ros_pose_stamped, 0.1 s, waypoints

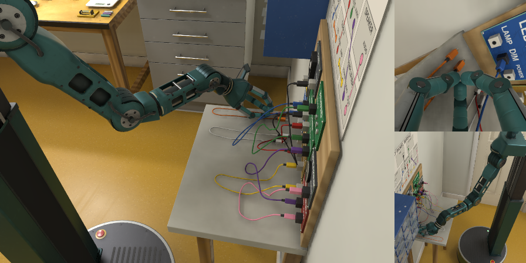R 604 282 38, 83 -16 -53, 9 -90 42, 3, tips 0 -10 153, 8 5 152, -9 5 153. Camera 447 -539 746, -6 72 -69, 100 3 -6
pose: {position: {x: 0.6039, y: 0.2821, z: 0.0381}, orientation: {x: 0.863, y: 0.143, z: 0.455, w: 0.168}}
gripper: {position: 0.0028}
thumb: {thumb_x: 0.0000, thumb_y: -0.0095, thumb_z: 0.1529}
index: {index_x: 0.0084, index_y: 0.0049, index_z: 0.1524}
middle: {middle_x: -0.0086, middle_y: 0.0050, middle_z: 0.1526}

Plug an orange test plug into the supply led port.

pose: {position: {x: 0.6112, y: 0.2797, z: 0.0348}, orientation: {x: 0.863, y: 0.143, z: 0.454, w: 0.168}}
gripper: {position: 0.0090}
thumb: {thumb_x: 0.0000, thumb_y: -0.0148, thumb_z: 0.1529}
index: {index_x: 0.0131, index_y: 0.0074, index_z: 0.1524}
middle: {middle_x: -0.0127, middle_y: 0.0075, middle_z: 0.1526}
